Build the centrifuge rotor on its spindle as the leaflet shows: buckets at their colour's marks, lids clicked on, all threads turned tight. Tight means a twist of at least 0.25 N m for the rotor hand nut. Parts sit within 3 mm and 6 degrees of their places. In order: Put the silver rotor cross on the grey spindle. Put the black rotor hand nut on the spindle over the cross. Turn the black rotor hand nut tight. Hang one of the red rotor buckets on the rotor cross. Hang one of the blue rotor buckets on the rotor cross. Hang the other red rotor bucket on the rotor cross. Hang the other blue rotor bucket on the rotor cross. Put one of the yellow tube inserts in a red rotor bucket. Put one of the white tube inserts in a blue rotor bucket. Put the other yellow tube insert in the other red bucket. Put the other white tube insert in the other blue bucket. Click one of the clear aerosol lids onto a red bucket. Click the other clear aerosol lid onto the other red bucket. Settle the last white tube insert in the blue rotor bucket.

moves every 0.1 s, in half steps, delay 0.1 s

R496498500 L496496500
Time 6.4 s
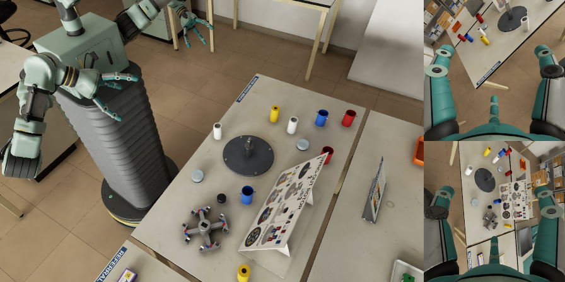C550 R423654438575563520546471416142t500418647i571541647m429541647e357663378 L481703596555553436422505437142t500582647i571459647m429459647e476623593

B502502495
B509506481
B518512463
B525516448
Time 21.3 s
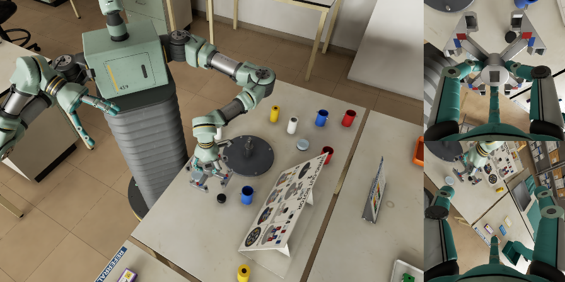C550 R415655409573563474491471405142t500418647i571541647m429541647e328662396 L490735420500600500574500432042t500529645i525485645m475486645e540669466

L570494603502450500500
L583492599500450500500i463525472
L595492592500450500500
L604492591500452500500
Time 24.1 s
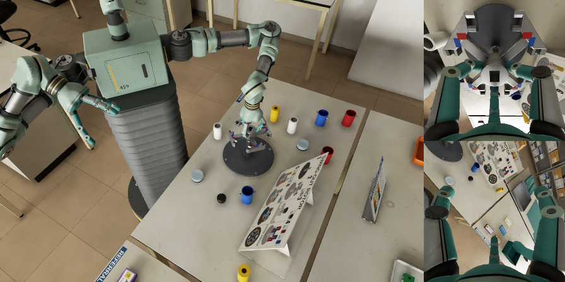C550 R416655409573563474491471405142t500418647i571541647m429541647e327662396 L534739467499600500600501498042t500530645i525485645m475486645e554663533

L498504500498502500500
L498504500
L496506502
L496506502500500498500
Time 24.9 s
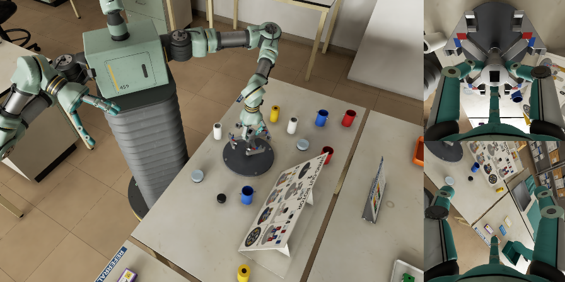C550 R416655409573563474491471405142t500418647i571541647m429541647e327662396 L535743467500600500600500497042t500530645i525485645m475486645e554664532

L498504502
L496504502
L496504502
L498502502
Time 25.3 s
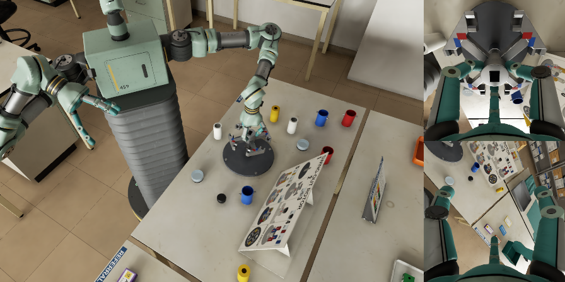C550 R416655409573563474491471405142t500418647i571541647m429541647e327662396 L535745467500600500600500497042t500530645i525485645m475486645e554664532

Li463525471m537525472
hold
hold
L496500502
L496510502
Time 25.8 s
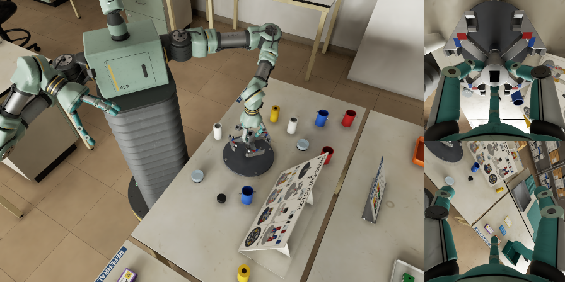C550 R416655409573563474491471405142t500418647i571541647m429541647e327662396 L535746467500600500600500497042t500530645i525486645m475486645e554665531

L496524502
L498534502
L496536502
L496530502
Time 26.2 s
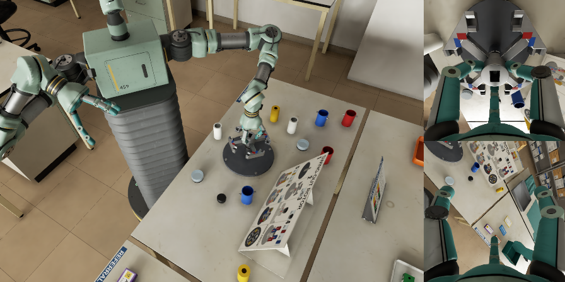C550 R416655409573563474491471405142t500418647i571541647m429541647e327662396 L535752467500600500600500497042t500530645i525486645m475486645e554666529

L498520502
L498514502t500474488i470520481m529520481
L498506502t500491497i489508496m511508496
L496500502t500501500i501500500m499500500
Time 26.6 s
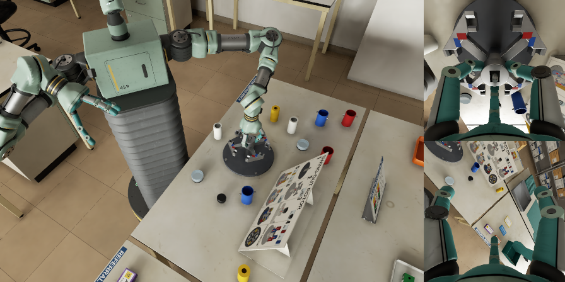C550 R416655409573563474491471405142t500418647i571541647m429541647e327662396 L535756467500600500600500497042t500530645i525486645m475486645e554667528

Lt500502500i502499500m498499500
Lt500502500i502498500m498498500
Lt500503500i503498500m497498500
Lt500508500i507495500m493495500
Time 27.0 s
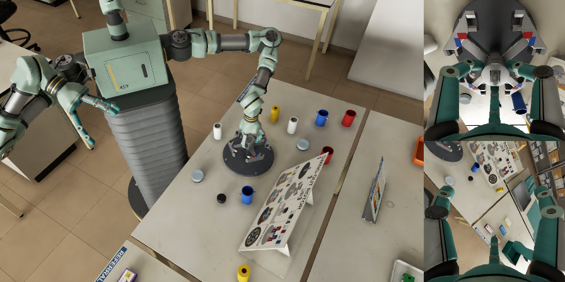C550 R416655409573563474491471405142t500418647i571541647m429541647e328662396 L534756467500600499600500497049t500534646i527485646m472485646e554668528

Lm493496501
Lt500504501i505497501
hold
Lm499499500
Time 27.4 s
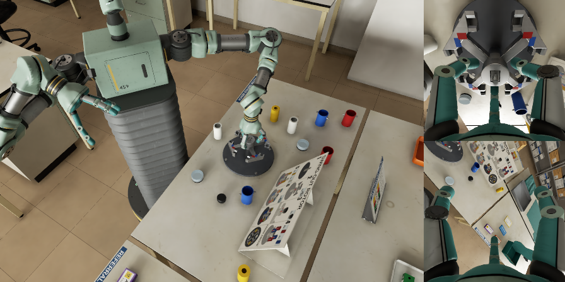C550 R416655409573563474491471405142t500418647i571541647m429541647e328662396 L534756467500600500600500497065t500541647i535480647m465480647e554668528

Li501500500
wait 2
L498482502
L498460502500498500500
L498422502500492500500
L494392495500482500500t500496500i497502500m503502500
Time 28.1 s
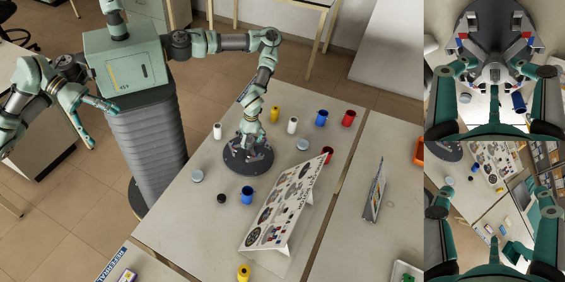C550 R416655409573563474491471405142t500418647i571541647m429541647e328662396 L534753467500600500600500497066t500541647i535480647m465480647e554666530

L477392464500466500500t500493498i491505498m509505498
L455412425500454500500t500497500i497501500m503501500
L438444391500444500500t500492499i490505498m509505498e511500370
L430470372502436500500t500501501i502499501m498499501e504502342
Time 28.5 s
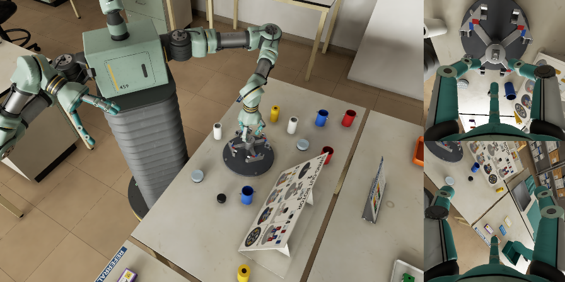C550 R416654409573563474491471405142t500418647i571541647m429541647e328662396 L532738462500600499599500513054t500536646i530483646m470483646e555664527

L425486366502428500500e493498330
R496498502 L423494368500424500500
L423496370500420500500t500502500
L423496370498420500500
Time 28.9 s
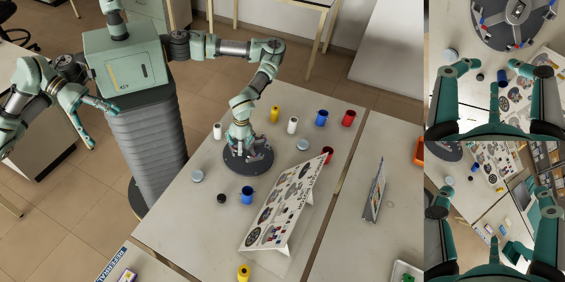C550 R416655408573563474491471405142t500418647i571541647m429541647e327662396 L520735440500600500587500549056t500536647i531482647m469482647e554664501

L425502370498420500500
L426514372500422500500
L435546387500426500500
L447580408500432500500
